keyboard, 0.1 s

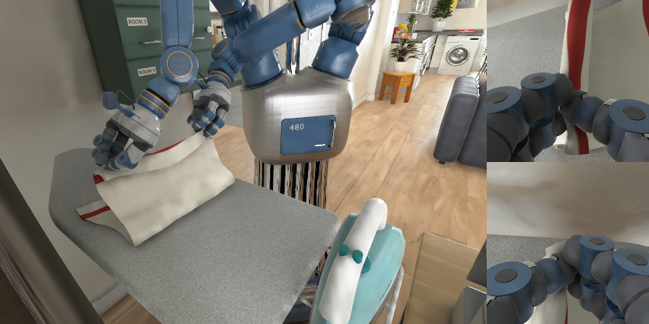R -253 218 441, -57 66 -49, -75 -18 63, 0, tips 0 -6 111, 16 6 113, -17 10 115. L -108 212 599, -31 62 -72, -77 28 57, 0, tips 0 8 111, 15 -6 113, -16 -11 115. Camera 1254, -2 46 89, 100 4 0

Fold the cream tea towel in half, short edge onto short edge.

R> a12 f12 w7 L> a11 f13 w7
